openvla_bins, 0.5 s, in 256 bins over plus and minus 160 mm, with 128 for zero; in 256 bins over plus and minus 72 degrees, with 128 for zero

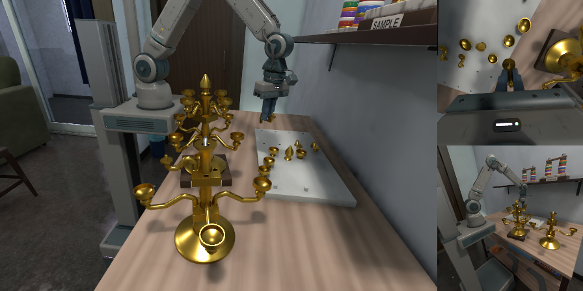R 170 -102 738, -5 87 49, -89 18 -41, 11. Base. Camera 439, 3 -89 -45

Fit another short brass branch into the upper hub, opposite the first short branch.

86 138 29 128 73 99 0 128 128 128
